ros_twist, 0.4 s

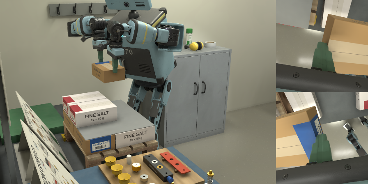R 511 58 1075, 7 11 -99, -51 -85 -13, 0. L 604 227 1072, -6 -10 -99, -49 -86 12, 0. Base. Camera 1804 1160 1453, -79 -53 -31, -55 83 -1

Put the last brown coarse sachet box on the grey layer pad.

right_twist: {linear: {x: 0.000, y: 0.000, z: 0.000}, angular: {x: 0.00, y: 0.00, z: 0.00}}
right_gripper: {position: 0.000}
left_twist: {linear: {x: 0.000, y: 0.000, z: 0.000}, angular: {x: 0.00, y: 0.00, z: 0.00}}
left_gripper: {position: 0.000}
cmd_vel: {linear: {x: 0.016, y: 0.020}, angular: {z: 0.000}}
